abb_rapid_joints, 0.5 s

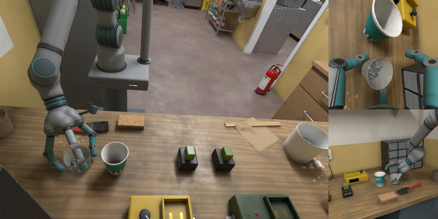R joints 10 9 23 93 59 34 -28, 664 -9 51, 58 38 -72, 77 -53 35, 111, tips 0 -57 179, 67 39 179, -53 31 179. Camera 989 174 609, -72 14 -68, 6 99 13
MoveAbsJ [9.7,9.2,23.4,92.9,58.9,33.6,-27.8], vmax, fine, tool0;
g_MoveTo 111.0;
Set_thumb [0.0,-56.5,179.2];
Set_index [67.1,38.6,179.3];
Set_middle [-53.5,31.1,179.4];

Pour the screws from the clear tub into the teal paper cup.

MoveAbsJ [9.8,9.2,23.5,92.9,59.0,33.7,-28.0], vmax, fine, tool0;
g_MoveTo 105.3;
Set_thumb [0.0,-50.4,178.2];
Set_index [77.3,44.7,178.9];
Set_middle [-41.0,24.0,179.5];
